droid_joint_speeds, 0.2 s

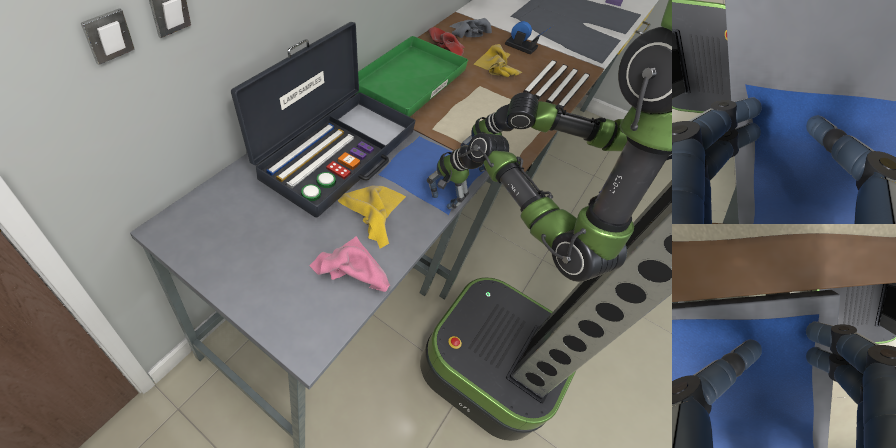R joints -22 -18 112 -15 -58 -155, 390 -121 830, -3 0 -100, -100 -2 3, 36, tips 0 -27 145, 12 26 146, -12 26 146. L joints -29 -16 110 -21 -61 -146, 387 87 830, -3 0 -100, 100 1 -3, 37, tips 0 28 146, 12 -26 147, -12 -26 147. Torso joints 698. Base. Camera 115 1000 1761, 37 -52 -77, -77 -63 5

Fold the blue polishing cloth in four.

[0.01, 0.00, -0.10, -0.01, 0.09, 0.02, 0.71, 0.000, 0.000, 0.000, 0.000, 0.000, 0.000, 0.000, 0.000, 0.000, 0.00, 0.00, -0.09, -0.02, 0.08, 0.04, 0.71, 0.000, 0.000, 0.000, 0.000, 0.000, 0.000, 0.000, 0.000, 0.000, 0.000, 0.000, 0.000, 0.00]
